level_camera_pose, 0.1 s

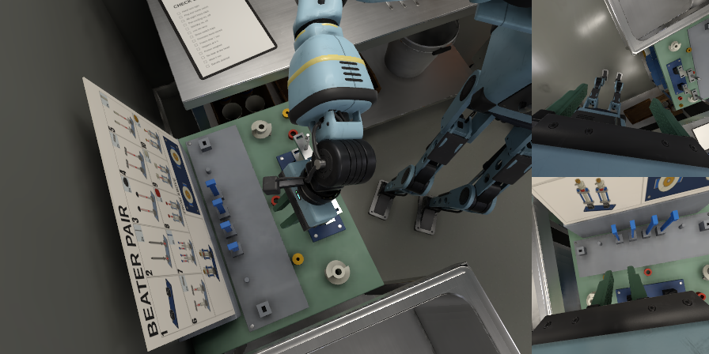R 26 644 151, -39 91 -16, -39 0 92, 26. L 483 374 103, 0 100 0, -94 0 34, 110. Base. Camera 1629, -1 94 34, 100 1 0
R506661288461591484461500592026 L621593276500600500406500534110 B500500500

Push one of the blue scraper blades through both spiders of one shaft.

R496667283451585480462500593026
